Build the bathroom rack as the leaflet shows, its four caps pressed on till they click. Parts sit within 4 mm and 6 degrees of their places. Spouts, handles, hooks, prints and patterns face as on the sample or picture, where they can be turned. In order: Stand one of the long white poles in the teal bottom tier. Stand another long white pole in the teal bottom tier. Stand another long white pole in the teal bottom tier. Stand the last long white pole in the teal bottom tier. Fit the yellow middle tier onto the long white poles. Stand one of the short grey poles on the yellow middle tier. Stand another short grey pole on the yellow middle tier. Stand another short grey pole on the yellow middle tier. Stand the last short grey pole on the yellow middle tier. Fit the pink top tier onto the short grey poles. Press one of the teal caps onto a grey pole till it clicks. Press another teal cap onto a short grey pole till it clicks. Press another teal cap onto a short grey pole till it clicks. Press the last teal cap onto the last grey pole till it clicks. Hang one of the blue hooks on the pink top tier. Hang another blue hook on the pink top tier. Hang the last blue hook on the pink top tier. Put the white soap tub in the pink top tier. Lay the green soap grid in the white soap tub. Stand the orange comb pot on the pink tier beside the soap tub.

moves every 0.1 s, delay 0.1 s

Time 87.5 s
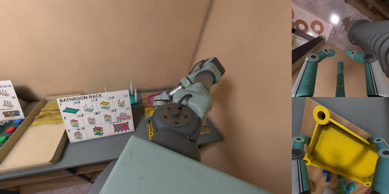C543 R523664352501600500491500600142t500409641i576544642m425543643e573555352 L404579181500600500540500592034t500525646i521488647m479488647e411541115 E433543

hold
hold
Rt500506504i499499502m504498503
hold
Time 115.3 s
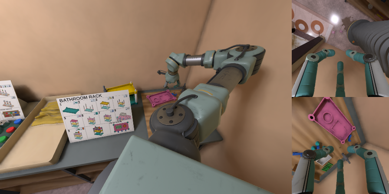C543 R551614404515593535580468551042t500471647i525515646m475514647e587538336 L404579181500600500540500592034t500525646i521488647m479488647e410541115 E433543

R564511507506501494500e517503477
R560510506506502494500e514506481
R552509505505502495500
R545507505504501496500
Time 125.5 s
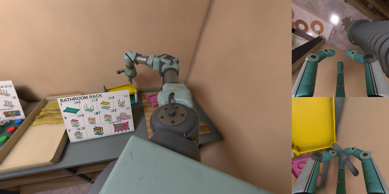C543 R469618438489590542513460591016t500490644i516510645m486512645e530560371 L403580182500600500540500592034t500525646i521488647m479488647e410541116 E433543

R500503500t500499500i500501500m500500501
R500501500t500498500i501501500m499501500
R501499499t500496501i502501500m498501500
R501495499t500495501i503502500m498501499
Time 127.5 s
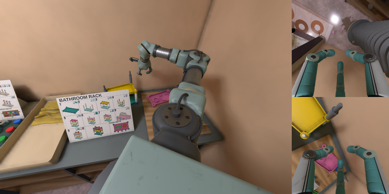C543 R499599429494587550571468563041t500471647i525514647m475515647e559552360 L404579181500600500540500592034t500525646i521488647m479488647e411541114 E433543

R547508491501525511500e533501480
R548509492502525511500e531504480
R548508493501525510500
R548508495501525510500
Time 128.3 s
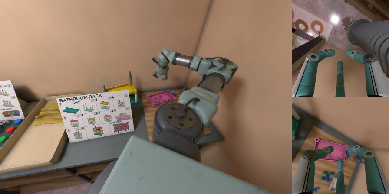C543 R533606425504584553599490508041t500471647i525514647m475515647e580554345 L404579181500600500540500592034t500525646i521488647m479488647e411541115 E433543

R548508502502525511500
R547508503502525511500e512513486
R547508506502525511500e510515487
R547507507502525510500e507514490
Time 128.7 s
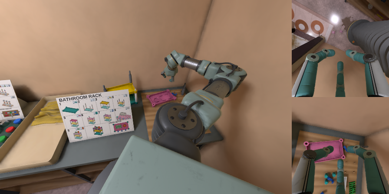C543 R550609426509584553597504478041t500471647i525514647m475515647e586558339 L403579181500600500540500592034t500525646i521488647m479488647e410541115 E433543

R547508509501525510500e504513493
R546509510501525510500
R545509511502525510500
R545509512502524510500
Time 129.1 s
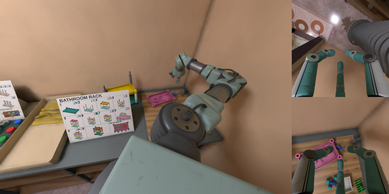C543 R566614429515585551585516449041t500471647i525514647m475515647e588564336 L403580181500600500540500592034t500525646i521488647m479488647e410541115 E433543

R544510511502524510500e497503504
R541510511502522510500
R537512510502521508500
R533513509502520508500
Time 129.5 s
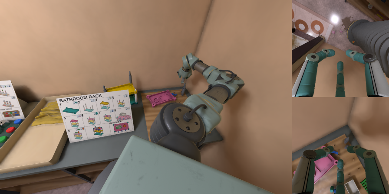C543 R582618433518586548564527428041t500471647i525514647m475515647e587566336 L403579181500600500540500592034t500525646i521488647m479488647e410541115 E433543

R526515506501517507500
R518517504501514506500
R509517501501508503500
R503515500501504501500
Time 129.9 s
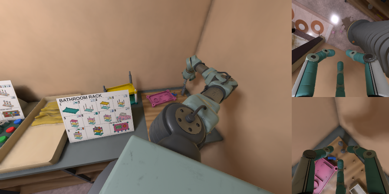C543 R590624436521587545546532417041t500471647i525514647m475515647e584569339 L403579181500600500540500592034t500525646i521488647m479488647e410541115 E433543

R501509499
R501504498
hold
hold
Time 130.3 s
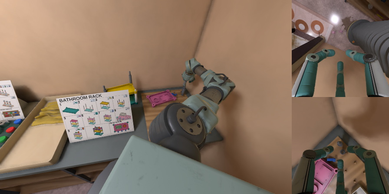C543 R591628436521587545544533416041t500471647i525514647m475515647e584571339 L403579181500600500540500592034t500525646i521488647m479488647e410541115 E433543

hold
R501504498
R501511498
R502522498e496514499
R501529498e493521501
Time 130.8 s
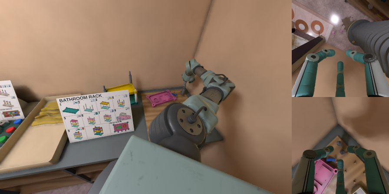C543 R591630436521587545544533416041t500471647i525514647m475515647e584572339 L403579181500600500540500592034t500525646i521488647m479488647e410541115 E433543

R501535498
R500536499
R501533499
R501527499
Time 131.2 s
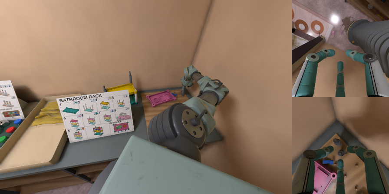C543 R591642436521587545544533416041t500471647i525514647m475515647e581579340 L403579181500600500540500592034t500525646i521488647m479488647e410541115 E433543

R501520498
R500514498
R500507498
hold
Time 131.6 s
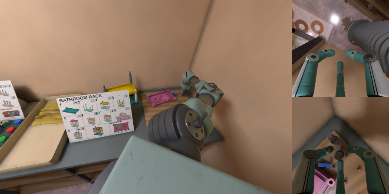C543 R591651436521587545544533416041t500471647i525514647m475515647e578583340 L403579181500600500540500592034t500525646i521488647m479488647e410541114 E433543

hold
hold
Rt500505500i496497500m504497500
Rt500506500i495497500
Rt500506500m505497500
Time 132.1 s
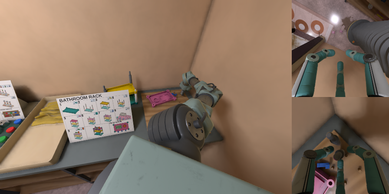C543 R591651436521587545544533416037t500474647i523513647m477514647e578584340 L403579181500600500540500592034t500525646i521488647m479488647e410541115 E433543

Rt500506500i495497500m505497500
Rt500506500i495497500m505497500
Rt500506500i495497500m505497500
Rt500506500i495497500m505497500
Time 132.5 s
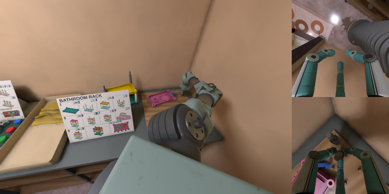C543 R591651436521587545544533416024t500481647i517510647m482510647e578584340 L403579181500600500540500592034t500525646i521488647m479488647e410541115 E433543

Rt500502499i498499499m502499499
Rt500506497i492495496m507496496
Rt500511494i486492492m513492492
R501498499t500514493i483490490m517490490
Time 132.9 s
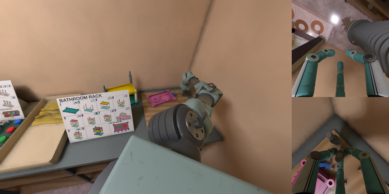C543 R591651436521587545544533416020t500483647i516509647m484509647e578584341 L403579181500600500540500592034t500525646i521488647m479488647e410541115 E433543

R501492499m516491491
R499484499t500512494
R494473498
R486467496e510486497
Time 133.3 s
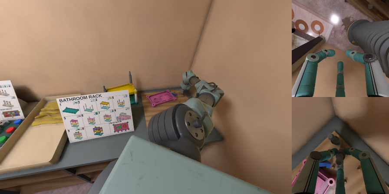C543 R591649436521587545544533416018t500485646i515509646m485508646e578583340 L403579181500600500540500592034t500525646i521488647m479488647e410541114 E433543

R475469494e510483497
R466475493e507481500
R465482493500499500500e505481501
R467485493500498500500e503486501
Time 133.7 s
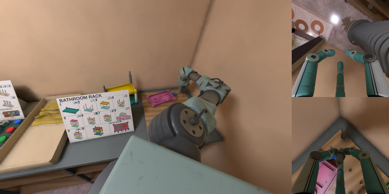C543 R582639434521586545544533416018t500485646i515509646m485508646e582577339 L403579181500600500540500592034t500525646i521488647m479488647e410541115 E433543

R467485492500496501500e502490502
R461482490500493501500
R453478488500491500500e502481503
R446476485500490500500e499478507
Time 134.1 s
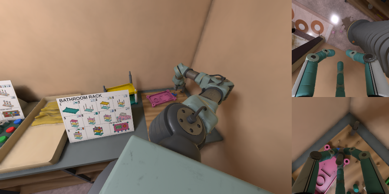C543 R569634432518587547549533419018t500485646i515509646m485508646e583572339 L403579181500600500540500592034t500525646i521488647m479488647e410541114 E433543

R441475484500489500500e496479509
R440475483500489500500e493486510
R440475483500489500500e491488511
R441475483499489500500i484490491m516493492e488490513
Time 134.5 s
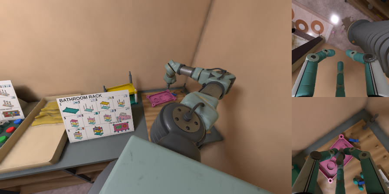C543 R548625427513586549559533426018t500485646i515509646m485508646e583565342 L403579181500600500540500592034t500525646i521488647m479488647e410541115 E433543

R441475483499489501500e485491515
R441475483500489501500e482492517
R440476483500489500500
R440477483500489500500
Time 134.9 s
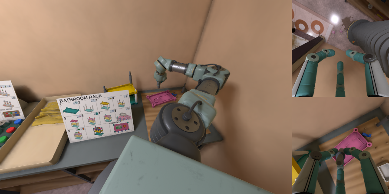C543 R526617421506587550568533435018t500485646i515509646m485509646e578562347 L404580181500600500540500592034t500525646i521488647m479488647e410541114 E433543

R439477483500489500500
R440478483500489501500
R440479483500489500500
R443481484500489500500
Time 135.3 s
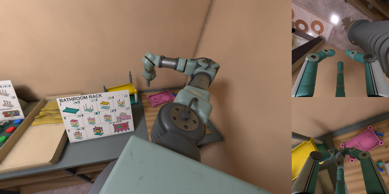C543 R504609416499587550576533445018t500485646i515509646m485509646e569558354 L404579181500600500540500592034t500525646i521488647m479488647e411541115 E433543

R448485485500490500500
R455489487500492501500
R466497490500494501500
R477503492500496501500
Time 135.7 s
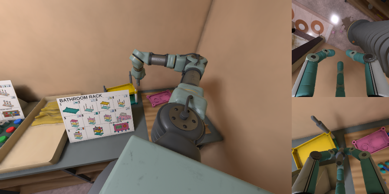C543 R486605411493587550582533454018t500485646i515509646m485509646e558555361 L404579181500600500540500592034t500525646i521488647m479488647e411541114 E433543

R489509495500497500500
R496511497
R500510499
R501507500
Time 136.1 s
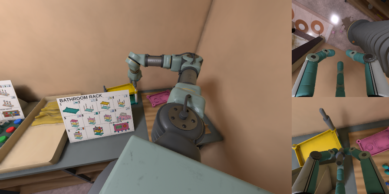C543 R481608410491587549584533457018t500485646i515509646m485509646e554555363 L404579181500600500540500592034t500525646i521488647m479488647e411541114 E433543

hold
R501500499
hold
R501499499
R501499499
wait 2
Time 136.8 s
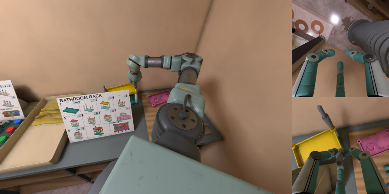C543 R481610410491587549584533457018t500485646i515509646m485509646e554555363 L404579181500600500540500592034t500525646i521488647m479488647e411541114 E433543

R500499499498500499500t500513493i480488487m519491489
R500500499496500499500t500520489i473484480m526486482
R500501500493500498500i472483479m527486481
R500501500491500498500t500520489
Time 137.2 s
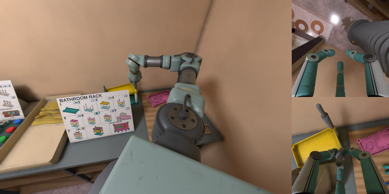C543 R481611410492588546584531456017t500485646i515509646m486509646e553555363 L404579181500600500540500592034t500525646i521488647m479488647e411541114 E433543

R499502500491500497500m527486481
R499503500493500498500
R500505499
R501507499
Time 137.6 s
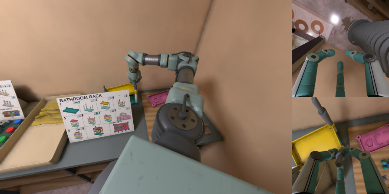C543 R481612411495593537585524453016t500485646i515508646m486509646e550554364 L404579181500600500540500592034t500525646i521488647m479488647e411541114 E433543

R502509499
R502510499
R502512499
R503515500
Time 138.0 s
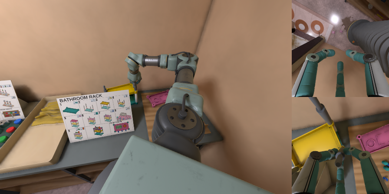C543 R480615411494593537585524453016t500485646i515508645m486508645e550554365 L404579181500600500540500592034t500525646i521488647m479488647e411541115 E433543

R503517501i472485481
R504518502
R503515502
Rt500522487m525485482
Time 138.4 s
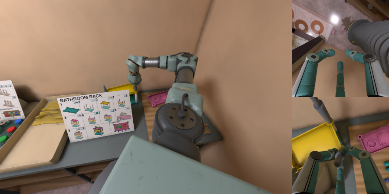C543 R480617411494592538585525453016t500484646i516506645m487508644e550555366 L404580182500600500540500592034t500525646i521488647m479488647e411541116 E433543

hold
hold
R504512504
R506512505
R507512507
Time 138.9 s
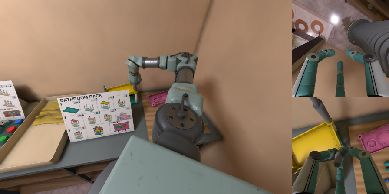C543 R480617412494592538585525453016t500484646i516505645m487507644e549555366 L403580182500600500540500592034t500525646i521488647m479488647e410541116 E433543

R507512507
hold
hold
hold
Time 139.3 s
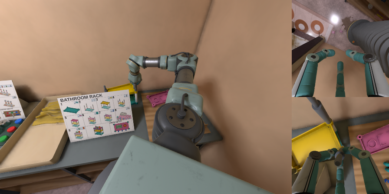C543 R481617413494593537585525453016t500484646i516505645m487507644e550555366 L404580182500600500540500592034t500525646i521488647m479488647e410541117 E433543

R506512506
hold
R506512506
hold
hold
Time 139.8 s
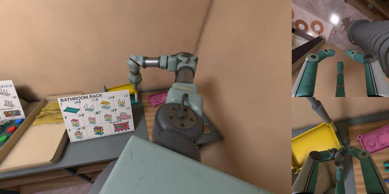C543 R481617413493593537585525453016t500484646i516505645m487507644e550555366 L404580182500600500540500592034t500525646i521488647m479488647e411541117 E433543

R505509504t500512494i484493492m513493493
R503506502t500499500i499500500m501500500
R502503501t500499500i501501500m499501500
R501500499t500498500i502502500m498502501
R501497498t500497500i503502500m497502501
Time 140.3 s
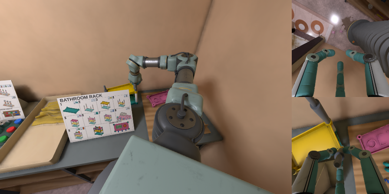C543 R481618412495593537585524453020t500481646i518506646m485507644e550555365 L404579182500600500540500592034t500525646i521488647m479488647e411541115 E433543

R501494497t500493500i506505500m494504501
R500488497t500493500i505505501m492506502
R500481497i503505501
R500471498m497502501
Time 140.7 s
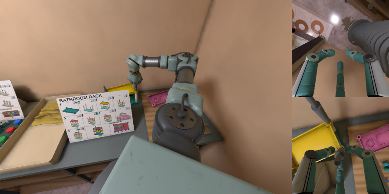C543 R481616411495593537585524453034t500474646i523510646m479512646e550555364 L404579181500600500540500592034t500525646i521488647m479488647e411541114 E433543

R501463500i500502500
R503454503
R505450505
R505451504
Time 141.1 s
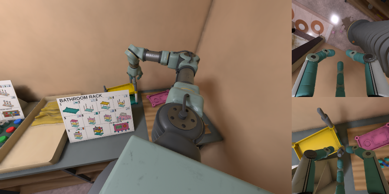C543 R482603412495593537585524453037t500473646i523513646m477513646e551554364 L404579181500600500540500592034t500525646i521488647m479488647e411541114 E433543

R502456501
R499467496
R496478493
R497489493
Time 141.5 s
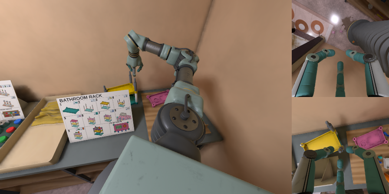C543 R482589412494593537585524453037t500473646i523513646m477513646e549552365 L404579181500600500540500592034t500525646i521488647m479488647e411541114 E433543

R498495496
hold
hold
hold
hold
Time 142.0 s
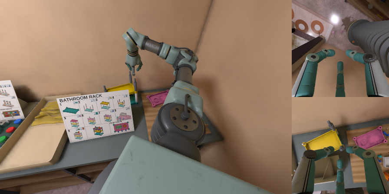C543 R481587411495593537585524453037t500473646i523513646m477513646e548552365 L404579181500600500540500592034t500525646i521488647m479488647e411541114 E433543

B501499500
B505492502
B513479506
B519469509
B520468509
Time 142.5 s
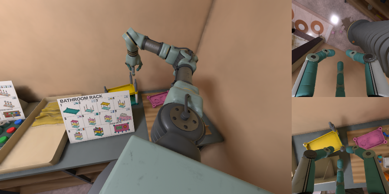C543 R481586412495592538585524453037t500473646i523513646m477513646e547552368 L404580182500600501540499592034t500525646i521488647m479488647e410541118 E433543

B515476506
hold
hold
hold
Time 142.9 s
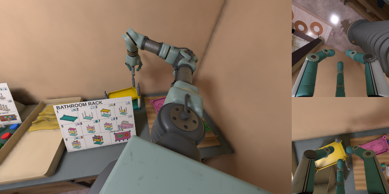C544 R481590410495593536585523452037t500473646i523513646m477513646e549551360 L404579180501600498540501591034t500525646i521488647m479488647e412541109 E433543

hold
hold
hold
hold
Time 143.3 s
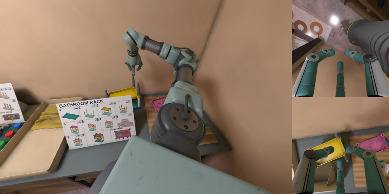C543 R481586411494592538585525453037t500473646i523513646m477513646e547552368 L404580181500600501540499592034t500525646i521488647m479487647e411541117 E433543

hold
hold
hold
hold
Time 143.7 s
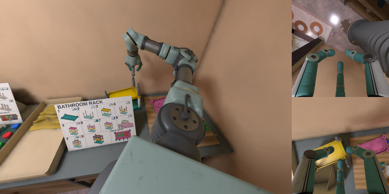C543 R481588411495593537585523452037t500473646i523513646m477513646e548551364 L404579181500600499540500592034t500525646i521488647m479487647e411541113 E433543

hold
R503496501t500498500i502502500m498501500
R509494503500499499500
R521493504500498498500
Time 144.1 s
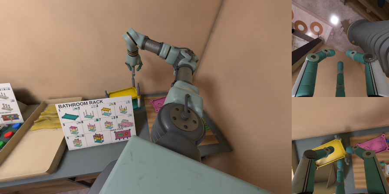C543 R481587411495593537585524453038t500473646i523513646m477513646e548552366 L404579181500600500540500592034t500525646i521488647m479487647e411541115 E433543

R535497504499497497500
R549502505499496496500
R558508505499496496500
R562512507499495495500
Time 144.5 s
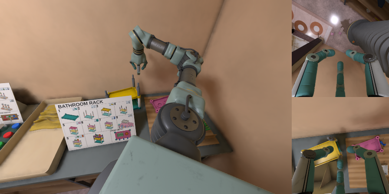C543 R492586412496593536587521455041t500471646i525514646m475514646e555552362 L404579181500600500540500592034t500525646i521488647m479487647e411541114 E433543

R563514508499495495500e537507478
R562516509499495495500e535508478
R562517508500495495500e532510478
R562518508500495495500
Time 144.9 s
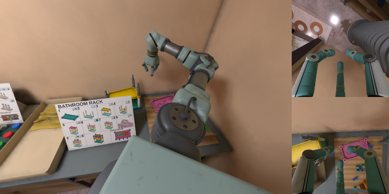C543 R514591416500594535591515460041t500471646i525515646m475514646e568555355 L404579181500600500540500592034t500525646i521488647m479487647e411541115 E433543

R563518508499495495500
R563518508499495495500
R563518508499495494500e522506479
R562518507500495494500
